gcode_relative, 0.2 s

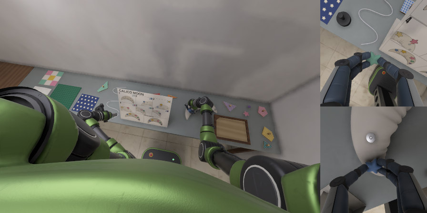R 550 -166 55, 1 0 -100, -50 -87 -1, 22, tips 0 -22 144, 12 17 147, -12 17 146. L 328 436 172, 32 15 -93, 42 -91 0, 14, tips 0 17 145, 12 -15 146, -12 -14 146. Base. Head 11 64. Camera 93 12 985, 43 8 -90, 19 -98 0

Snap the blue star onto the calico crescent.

T1 G91 G1 X0.0 Y0.0 Z0.0 A0.0 B0.0 C0.0 S41.2
T1 M100 (thumb) 0.0 -6.7 1.1
T1 M100 (index) 0.0 9.7 0.0
T1 M100 (middle) 0.0 10.5 0.0
T2 G91 G1 X0.0 Y0.0 Z0.0 A0.0 B0.0 C0.0 S0.0
